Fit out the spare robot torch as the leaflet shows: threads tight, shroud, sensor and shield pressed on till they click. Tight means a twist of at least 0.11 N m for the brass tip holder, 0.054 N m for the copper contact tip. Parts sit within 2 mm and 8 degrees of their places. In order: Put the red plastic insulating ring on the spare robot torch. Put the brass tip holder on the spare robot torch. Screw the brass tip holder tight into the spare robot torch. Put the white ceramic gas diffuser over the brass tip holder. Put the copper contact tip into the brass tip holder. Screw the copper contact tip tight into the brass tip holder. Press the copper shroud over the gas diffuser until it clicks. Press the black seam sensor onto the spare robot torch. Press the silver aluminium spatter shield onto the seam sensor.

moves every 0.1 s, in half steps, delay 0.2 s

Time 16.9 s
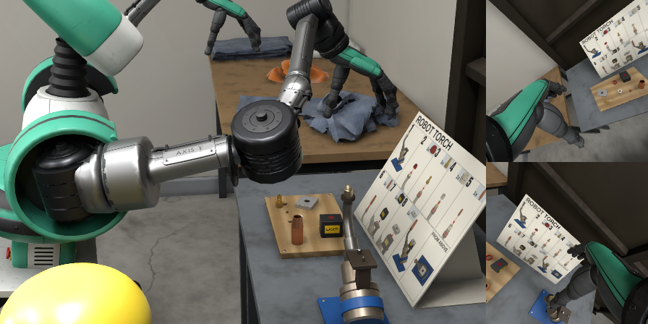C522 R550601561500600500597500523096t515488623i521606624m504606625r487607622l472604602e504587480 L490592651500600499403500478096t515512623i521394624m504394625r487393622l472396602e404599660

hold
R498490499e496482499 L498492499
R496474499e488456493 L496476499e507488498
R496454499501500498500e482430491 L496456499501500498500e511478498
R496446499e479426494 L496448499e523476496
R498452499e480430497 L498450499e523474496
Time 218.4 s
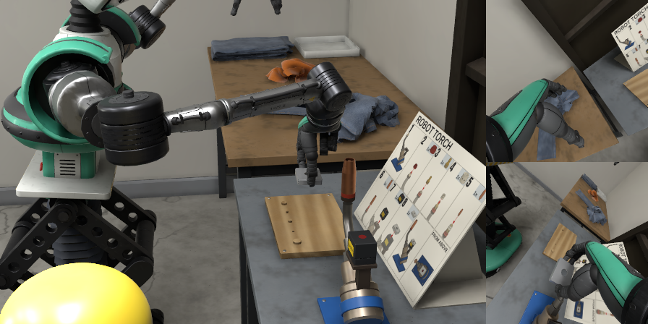C522 R528625540500600501495499600051t515513624i524579625m506579625r490542556l478542551e456583484 L505579710500600499400500492096t515512623i521394624m504394625r487393622l472396602e426592729

R564534427
R553544445498498500500
R536550465
R521550480
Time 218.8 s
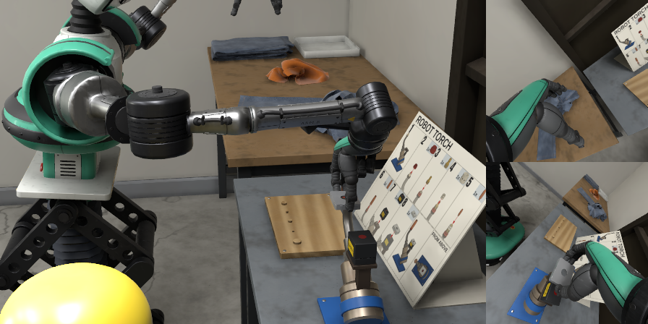C522 R542630522500600501492499600051t515513624i524579625m506579625r490542556l478542551e466583491 L505580710500600499400500492096t515512623i521394624m504394625r487393622l472396602e427593729

R510542490
R503530495
R500514500
hold
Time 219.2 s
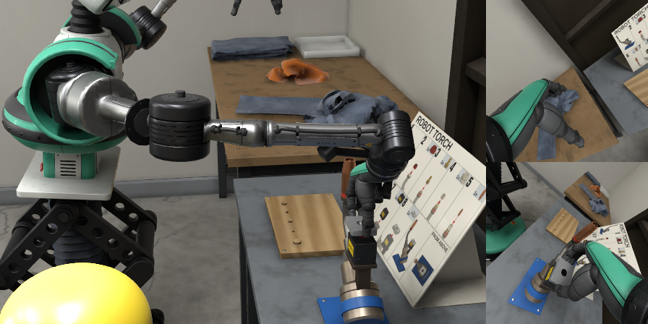C522 R547639517499600500492500600051t515513624i524579625m506579625r490542556l478542551e471587496 L505580710500600499400500492096t515512623i521394624m504394625r487393622l472396602e427593729

hold
R500500500
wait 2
R502502502501496496500
R505506503500494492500
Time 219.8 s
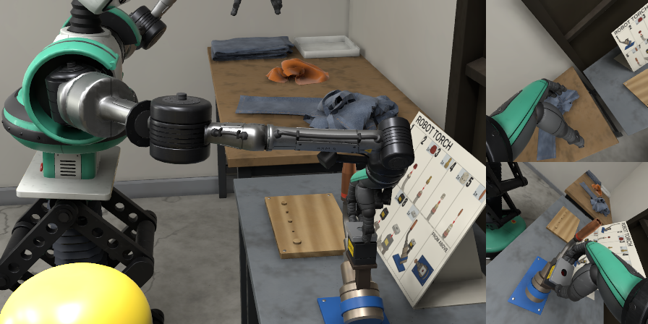C522 R548641517500600500492500600051t515513624i524579625m506579625r490542556l478542551e471587496 L505579710500600499400500492096t515512623i521394624m504394625r487393622l472396602e427593729

hold
R500502500500498498500
hold
hold
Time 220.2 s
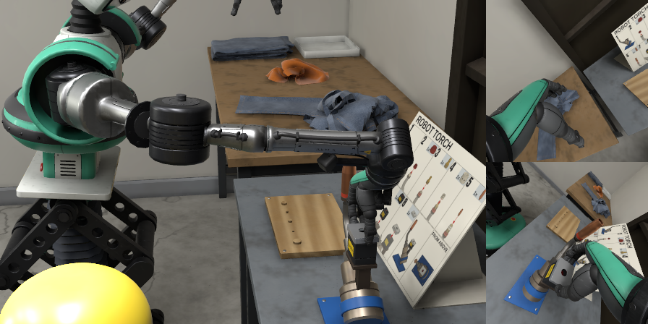C522 R548642517503600500489501599051t515513624i524579625m506579625r490542556l478542551e471588495 L505579710500600499400500492096t515512623i521394624m504394625r487393622l472396602e427593729

hold
R498500502
hold
R498502502
R500504500
R500506500
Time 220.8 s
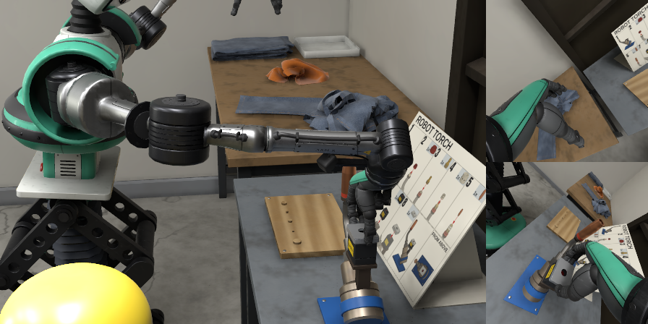C522 R548642517503600500489501599051t515513624i524579625m506579625r490542556l478542551e471588495 L505579710500600499400500492096t515512623i521394624m504394625r487393622l472396602e427593729

R500508500
R500508500
R500508500
hold
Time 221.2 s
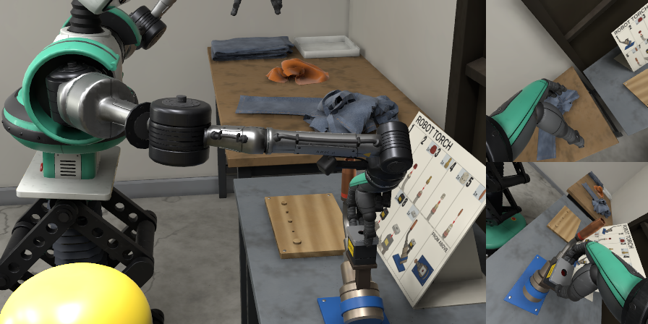C522 R548643517503600500489500599051t515513624i524579625m506579625r490542556l478542551e471588495 L505579710500600499400500492096t515512623i521394624m504394625r487393622l472396602e427593729

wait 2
Rt502517498i499492500m500491498r500501501
R500502500t503528494i498487498m500486496
R498504500t503533492i498485498m500483495
R498510500502500498500t503533492i498484497
R500514500t503533492i499485498r500500499
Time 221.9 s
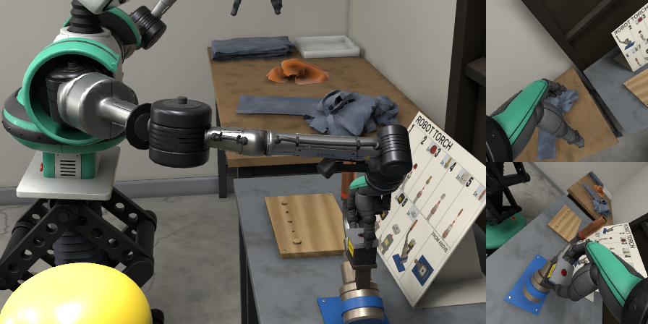C522 R548645517503600500489500599049t516514624i523578625m506578625r490543557l478542551e471589495 L505579710500600499400500492096t515512623i521394624m504394625r487393622l472396602e427593729

R500520500500500500500
R500526500
R500528500
R500528500
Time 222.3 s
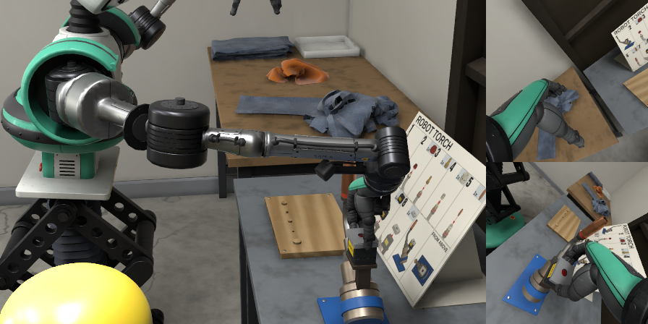C522 R548645517505600501489500599049t516514624i523578625m507578624r490543556l478542551e471589495 L504579710500600499400500492096t515512623i521394624m504394625r487393622l472396602e427593729

hold
R500516498e498496500
R500508498
R500502500
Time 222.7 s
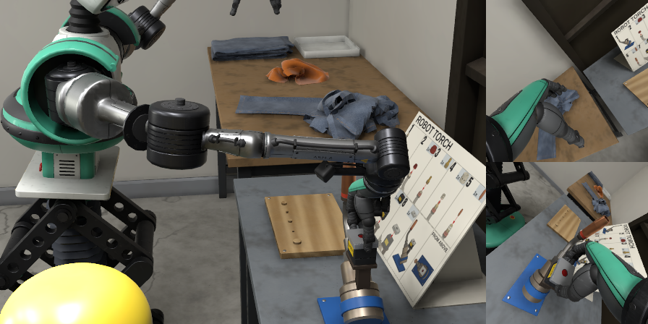C522 R548646517505600501489500599049t516513624i523577625m507577624r490543556l478542551e471589495 L504579710500600499400500492096t515512623i521394624m504394625r487393622l472396602e427593729

R500498500
R500496500
R498496500
Rt501533492i499484497m499484496
